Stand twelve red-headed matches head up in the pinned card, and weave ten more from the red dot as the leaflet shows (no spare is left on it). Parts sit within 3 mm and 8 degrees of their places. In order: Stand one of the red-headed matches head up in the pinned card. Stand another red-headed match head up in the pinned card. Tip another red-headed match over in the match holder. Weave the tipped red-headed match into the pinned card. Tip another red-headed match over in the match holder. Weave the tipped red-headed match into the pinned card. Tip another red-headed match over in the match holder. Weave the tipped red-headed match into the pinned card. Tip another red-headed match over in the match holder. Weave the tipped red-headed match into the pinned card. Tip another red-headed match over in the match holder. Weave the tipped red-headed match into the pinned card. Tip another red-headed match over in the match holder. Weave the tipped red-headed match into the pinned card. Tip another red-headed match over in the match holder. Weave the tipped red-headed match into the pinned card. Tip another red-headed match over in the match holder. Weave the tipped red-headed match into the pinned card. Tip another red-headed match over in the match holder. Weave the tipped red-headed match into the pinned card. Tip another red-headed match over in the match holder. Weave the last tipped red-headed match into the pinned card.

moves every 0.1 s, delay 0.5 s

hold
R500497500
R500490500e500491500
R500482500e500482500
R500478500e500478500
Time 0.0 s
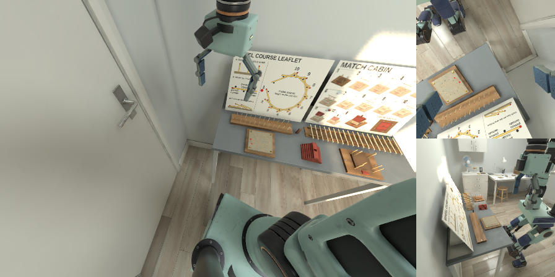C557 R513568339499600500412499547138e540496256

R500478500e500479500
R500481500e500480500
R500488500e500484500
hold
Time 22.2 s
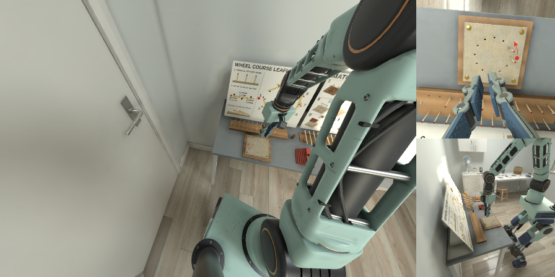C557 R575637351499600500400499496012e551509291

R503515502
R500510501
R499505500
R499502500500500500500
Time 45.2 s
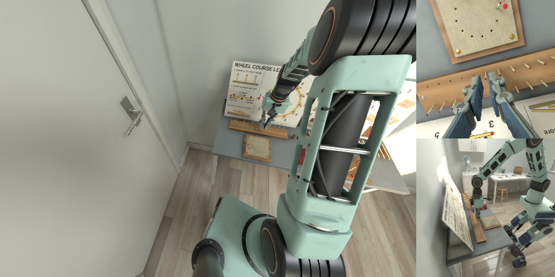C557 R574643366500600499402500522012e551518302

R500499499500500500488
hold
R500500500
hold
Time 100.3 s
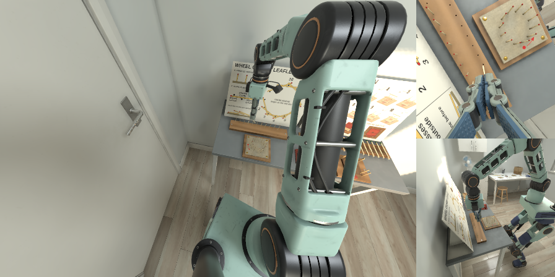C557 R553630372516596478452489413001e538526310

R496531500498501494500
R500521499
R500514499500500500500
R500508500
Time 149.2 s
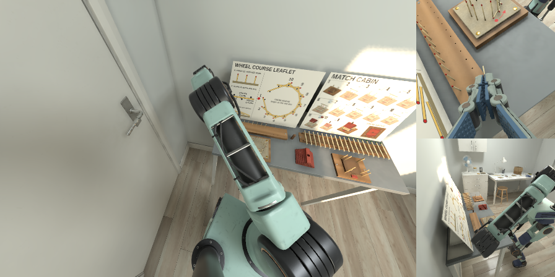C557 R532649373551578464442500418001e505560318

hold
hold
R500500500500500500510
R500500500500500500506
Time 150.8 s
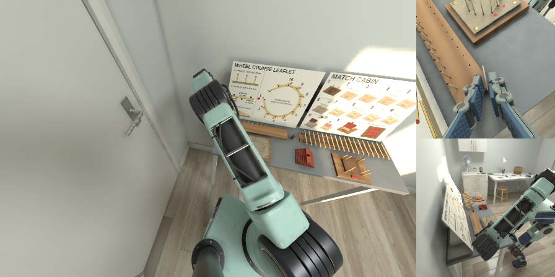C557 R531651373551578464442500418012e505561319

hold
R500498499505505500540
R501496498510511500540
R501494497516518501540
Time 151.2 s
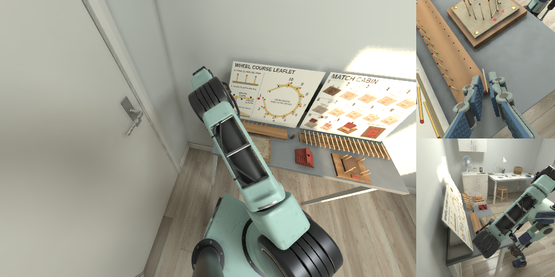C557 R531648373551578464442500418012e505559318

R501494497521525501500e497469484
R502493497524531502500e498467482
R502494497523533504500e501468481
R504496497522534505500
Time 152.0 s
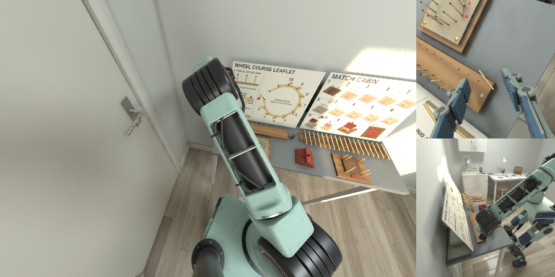C557 R532645371533592476410523463054e504541309

R501507499511530509500e508489495
R501509499507522507500e505495498
R500511500504514505500e504499502
R500511500502507503500
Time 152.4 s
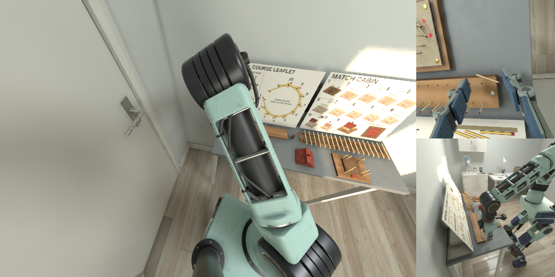C557 R534645370516598489403517516054e506532304

R500509499
R500506500
R500504500
hold
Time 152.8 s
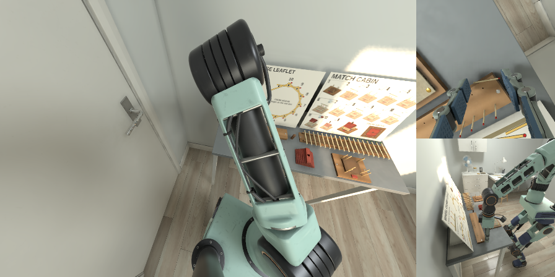C557 R534648370502600499417502555054e510528302

hold
hold
R500500500500500500488
hold
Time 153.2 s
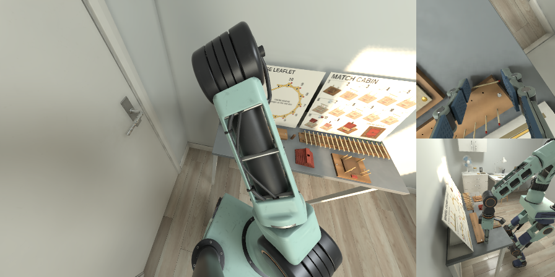C557 R534652370500600500419500559054e511529303

hold
hold
hold
hold
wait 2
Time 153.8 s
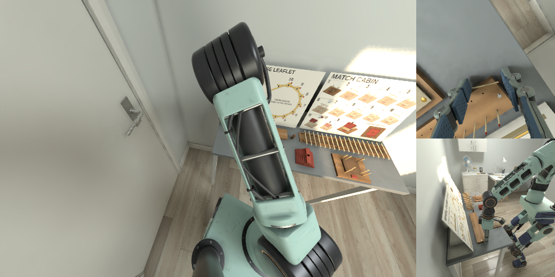C557 R534652370500600500419500559048e511529304

R500491500
R500481499500498500500
R502469498500492500500
R505463494500487500500
R517473481499482500500
R529487468499477500500e519476481
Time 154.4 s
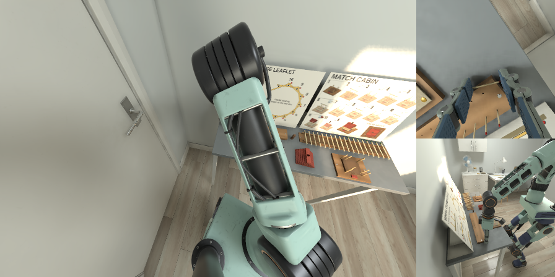C557 R534651370500600500419500558046e511528303

R534497462499474500500
R535500462499473500500
R535501462499473500500
R534501463499474500500
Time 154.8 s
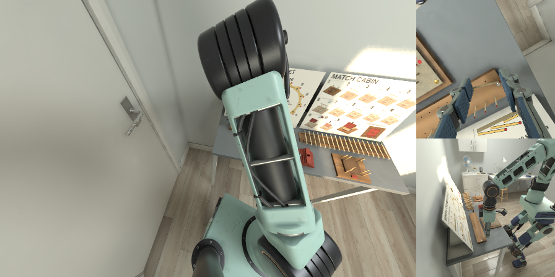C557 R536638368500600501411499546046e514522298

R532500464499477499500
R528500468499482499500
R522502474499488500500
R517504480499492500500e507497495
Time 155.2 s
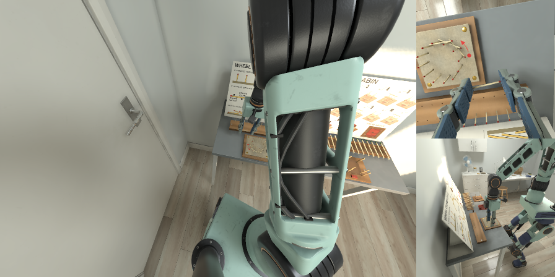C557 R553637350499600501400499503046e527509288

R510506487
R504507494
R501506498
R500504500
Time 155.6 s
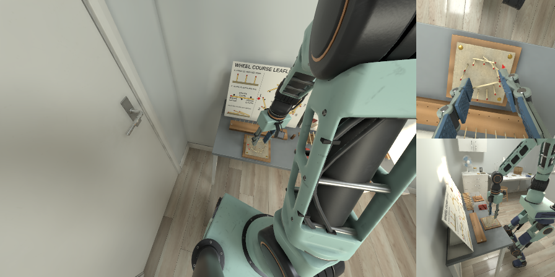C557 R566637336499600501403500475046e537504281

hold
R500500500
hold
hold
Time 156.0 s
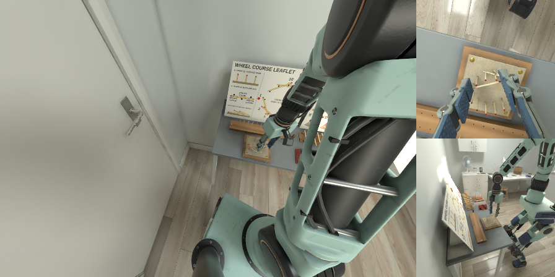C557 R569640332500600500404500472046e538504282

R500501500500499500500
R500503500
R500506500
R500508500
R500510500
R500512500
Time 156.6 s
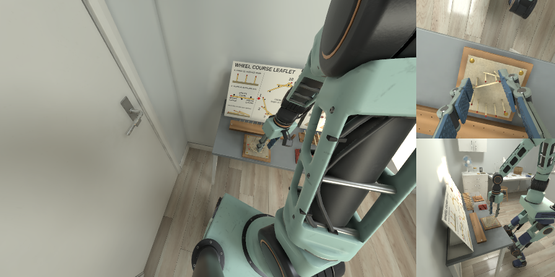C557 R569640332500600500404500472046e538504282

R500512500
R500511500
R500509500
R500507500
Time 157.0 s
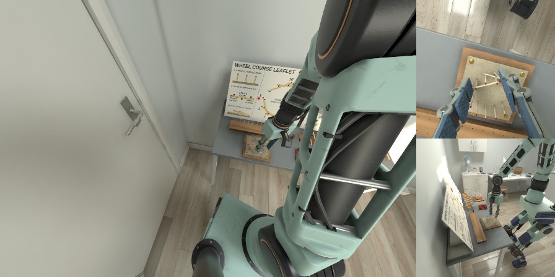C557 R569642332500600500404500471046e538505284

R500505500
R500503500
hold
hold
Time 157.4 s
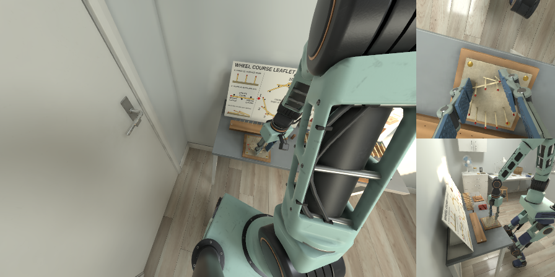C557 R569647332500600500404500471046e538507288

R500500500500500500510
R500500500500500500507
hold
hold
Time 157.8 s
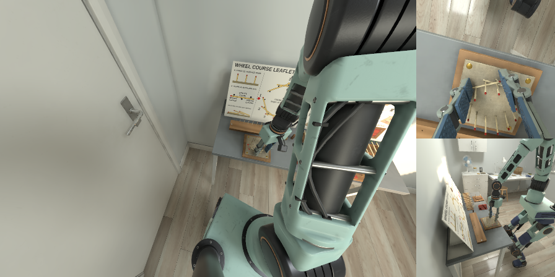C557 R569650332500600500404500471046e539508290

hold
hold
R500497500
R500492500
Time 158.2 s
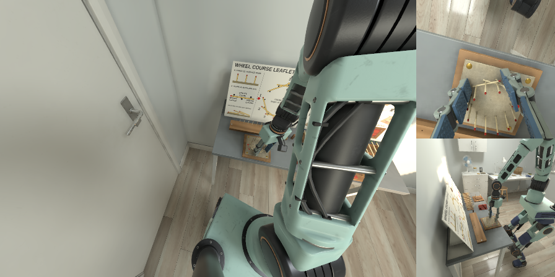C557 R569650332500600500404500471053e539508290

R500485500
R500479500
R500479500
R500483500
R500489500
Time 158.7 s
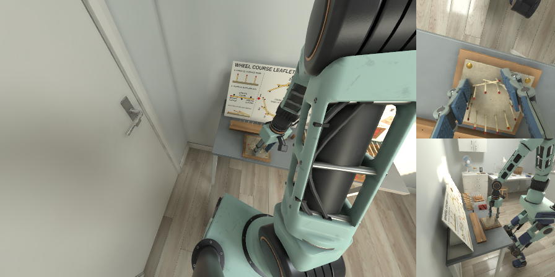C557 R569649332500600500404500471053e539508289

hold
hold
hold
R502493504501496503460
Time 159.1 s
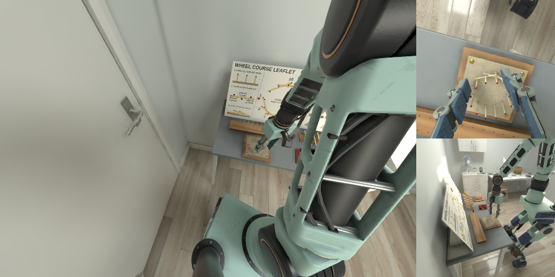C557 R568640332500600500404500471053e538504282

R506487510502491506460
R513489522504483512460e521505512
R517495534507475518466e533514528
R521501541511470521500e546522536
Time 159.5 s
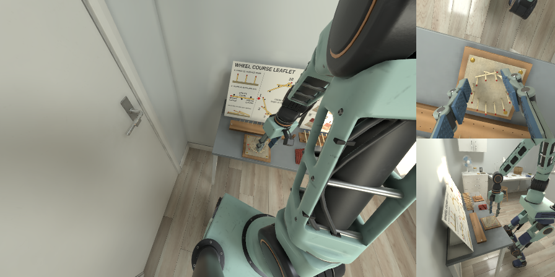C557 R569639332500600500404500471053e539504281

R521504541515468522500e554530536
R521506543520467523500e561539534
R520507544523469523500e563547531
R519509543523474520500
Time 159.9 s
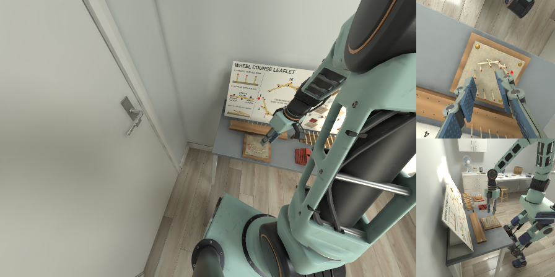C557 R572634339486599503413489452028e544504282

R516513540521479516500
R509518527514488510500
R505523514508495505500
R501519505
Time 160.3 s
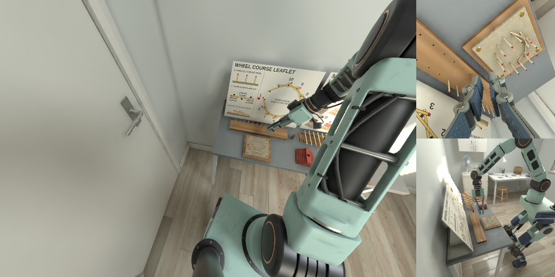C557 R582636360447584511456484411012e572522301

R500514501
R499508500
R500504500500500500500
R500502500
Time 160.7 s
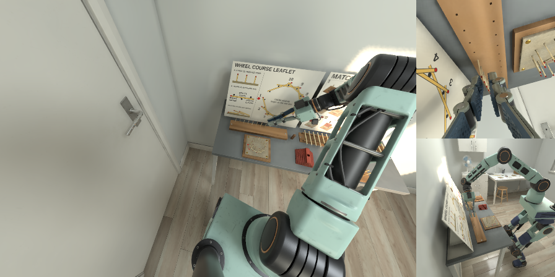C557 R587643372431571515478499402012e588541309

R500501500
hold
hold
R500500500500500500488
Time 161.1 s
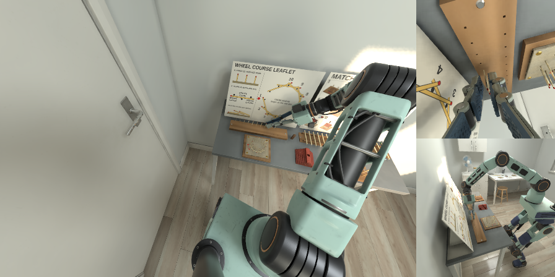C557 R587647373431571516478500402012e590544309

hold
hold
hold
hold
hold
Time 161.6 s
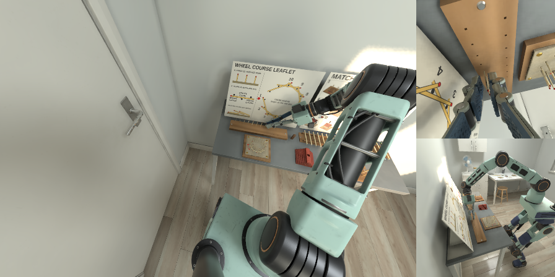C557 R587647373431571515478500402010e590544309

hold
hold
R500492500
R499482500500500499500
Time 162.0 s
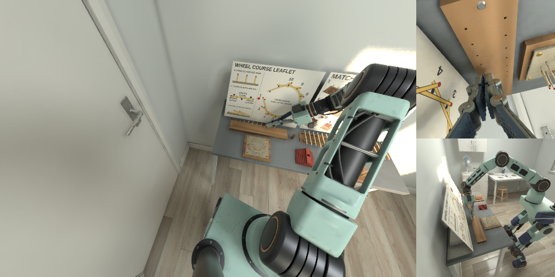C557 R587647373431571515478500402001e590544309

R495472500497501495500
R488468500494502491500
R472474500490502484500e449462497
R459486500486503478500
R451492501484504473500
R453494501485505471500
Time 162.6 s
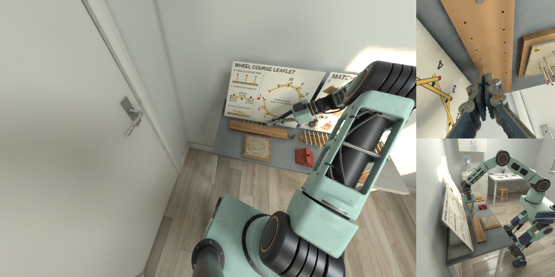C557 R587642373432572515478500403001e587538308

R452494502485506469500
R452495503485507468500
R451496503486507468500e426519508
R452499503488506468500e428531511
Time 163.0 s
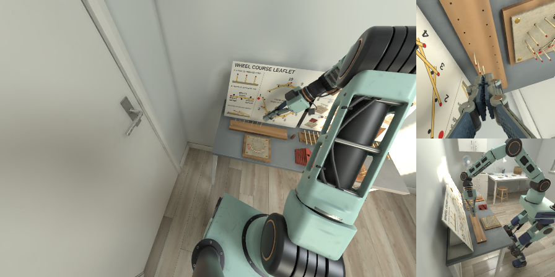C557 R573633372454589505472490405001e562523306

R454508502489505469500e435545514
R460519502490505471500
R472530502492505475500
R486536501494503480500
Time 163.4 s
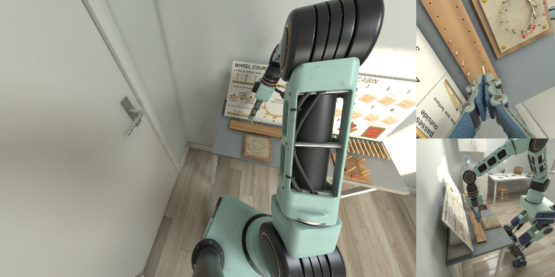C557 R552631373497599486457486411001e530524307

R496534499496502487500
R499527500498501494500
R499519500
R500512500500500500500
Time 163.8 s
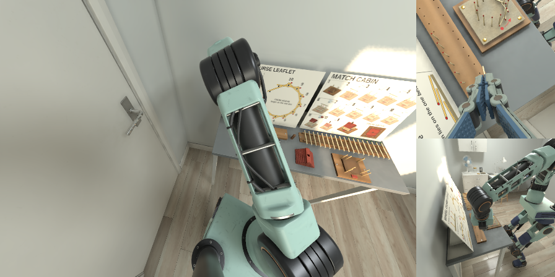C557 R534636373538587469445494416001e507546314

R500506500
R500503500
R500502500
hold
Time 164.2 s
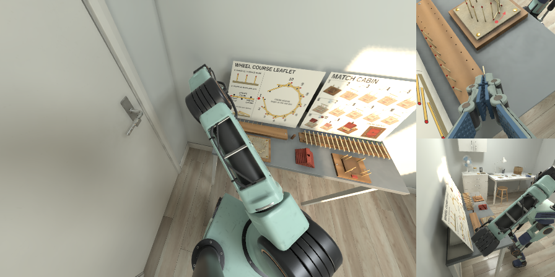C557 R532649373551578463443500418001e503561318

hold
hold
R500500500500500500510
R500500500500500500506
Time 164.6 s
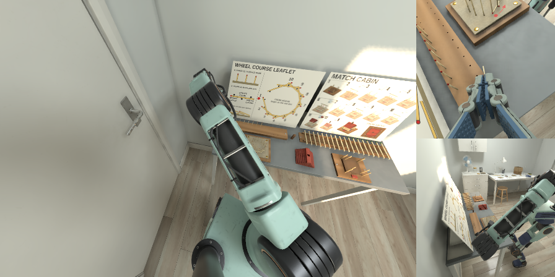C557 R532651373551578464442500418001e503562318

hold
hold
hold
hold
hold
